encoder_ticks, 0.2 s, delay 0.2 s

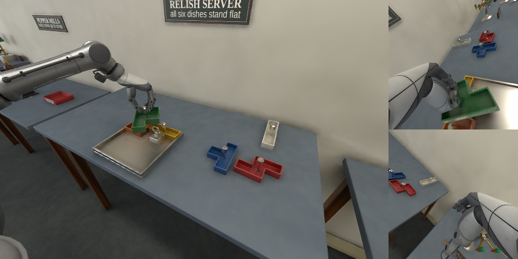R joints -1 94 50 116 -82 100 -151, 377 -416 298, 0 0 -100, 100 0 0, 104, tips 9 -10 133, 25 112 135, 7 113 135, -11 113 131. L joints 66 83 -48 103 110 -64 -19, 637 360 156, 1 -1 -100, -59 80 -2, 13, tips 16 -35 134, 26 -64 136, 7 -64 135, -11 -59 131. Torso joints 606. Base. Head 15 36. Camera 138 22 471, 78 21 -59, 26 -97 0
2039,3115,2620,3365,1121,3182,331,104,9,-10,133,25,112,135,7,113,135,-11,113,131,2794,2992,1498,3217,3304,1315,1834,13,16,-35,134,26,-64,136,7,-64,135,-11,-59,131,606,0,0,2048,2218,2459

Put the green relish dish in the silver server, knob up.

2038,3113,2620,3368,1119,3182,331,104,9,-10,133,25,112,135,7,113,135,-11,113,131,2748,3002,1560,3044,3511,1072,1362,0,16,-54,128,23,-52,131,6,-57,132,-11,-59,131,608,0,0,2048,2218,2459
